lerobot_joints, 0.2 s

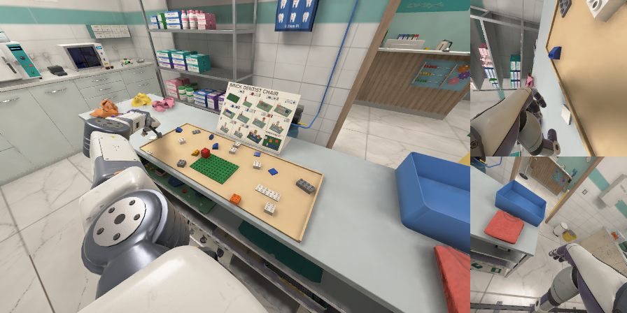R joints -50 79 99 115 94 -100 15, 351 -486 308, 0 0 -100, 100 0 0, 96, tips 15 -12 123, 21 106 124, 4 106 125, -13 107 122, -28 104 102. L joints 100 95 -129 34 98 -20 -36, 219 1005 44, -31 59 -75, -87 -49 -2, 30, tips 16 -16 107, 16 -78 107, 6 -44 74, -10 -40 67, -22 -39 59. Torso joints 654. Base. Head 52 39. Camera 103 67 517, 48 61 -63, 78 -62 0
{"right_j1.pos": -50.4, "right_j2.pos": 79.4, "right_j3.pos": 98.6, "right_j4.pos": 115.1, "right_j5.pos": 94.4, "right_j6.pos": -100.3, "right_j7.pos": 14.9, "right_grip.pos": 100, "right_thumb_x.pos": 14.9, "right_thumb_y.pos": -12.0, "right_thumb_z.pos": 123.1, "right_index_x.pos": 21.1, "right_index_y.pos": 105.6, "right_index_z.pos": 124.2, "right_middle_x.pos": 3.9, "right_middle_y.pos": 106.3, "right_middle_z.pos": 125.3, "right_ring_x.pos": -12.6, "right_ring_y.pos": 106.7, "right_ring_z.pos": 121.6, "right_little_x.pos": -28.1, "right_little_y.pos": 104.4, "right_little_z.pos": 102.2, "left_j1.pos": 100.4, "left_j2.pos": 94.6, "left_j3.pos": -128.8, "left_j4.pos": 34.4, "left_j5.pos": 98.2, "left_j6.pos": -20.5, "left_j7.pos": -36.4, "left_grip.pos": 31, "left_thumb_x.pos": 15.8, "left_thumb_y.pos": -16.0, "left_thumb_z.pos": 106.9, "left_index_x.pos": 16.0, "left_index_y.pos": -78.0, "left_index_z.pos": 107.3, "left_middle_x.pos": 6.0, "left_middle_y.pos": -43.9, "left_middle_z.pos": 74.3, "left_ring_x.pos": -9.8, "left_ring_y.pos": -40.3, "left_ring_z.pos": 66.5, "left_little_x.pos": -21.5, "left_little_y.pos": -39.3, "left_little_z.pos": 59.3, "t1.pos": 654.0, "forward.pos": 0.0, "left.pos": 0.0, "turn_left.pos": 0.0, "pan.pos": 51.6, "tilt.pos": 39.1}

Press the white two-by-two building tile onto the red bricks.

{"right_j1.pos": -50.4, "right_j2.pos": 79.4, "right_j3.pos": 98.7, "right_j4.pos": 115.1, "right_j5.pos": 94.4, "right_j6.pos": -100.3, "right_j7.pos": 14.9, "right_grip.pos": 100, "right_thumb_x.pos": 14.9, "right_thumb_y.pos": -12.0, "right_thumb_z.pos": 123.1, "right_index_x.pos": 21.1, "right_index_y.pos": 105.6, "right_index_z.pos": 124.3, "right_middle_x.pos": 3.9, "right_middle_y.pos": 106.3, "right_middle_z.pos": 125.3, "right_ring_x.pos": -12.6, "right_ring_y.pos": 106.7, "right_ring_z.pos": 121.6, "right_little_x.pos": -28.1, "right_little_y.pos": 104.3, "right_little_z.pos": 102.2, "left_j1.pos": 100.2, "left_j2.pos": 94.2, "left_j3.pos": -130.7, "left_j4.pos": 34.2, "left_j5.pos": 100.7, "left_j6.pos": -19.6, "left_j7.pos": -36.9, "left_grip.pos": 31, "left_thumb_x.pos": 15.8, "left_thumb_y.pos": -15.6, "left_thumb_z.pos": 106.9, "left_index_x.pos": 16.0, "left_index_y.pos": -78.0, "left_index_z.pos": 107.3, "left_middle_x.pos": 6.0, "left_middle_y.pos": -44.0, "left_middle_z.pos": 74.3, "left_ring_x.pos": -9.8, "left_ring_y.pos": -40.4, "left_ring_z.pos": 66.7, "left_little_x.pos": -20.8, "left_little_y.pos": -38.8, "left_little_z.pos": 59.3, "t1.pos": 654.0, "forward.pos": 0.0, "left.pos": -0.1, "turn_left.pos": 0.0, "pan.pos": 51.6, "tilt.pos": 39.1}
